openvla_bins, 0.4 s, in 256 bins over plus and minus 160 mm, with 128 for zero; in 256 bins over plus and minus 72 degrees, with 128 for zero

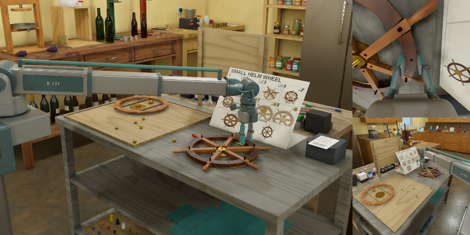R 299 93 1754, 0 94 33, 82 -19 54, 28. Camera 703, 0 -94 -33

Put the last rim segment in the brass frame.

128 128 128 128 128 128 105
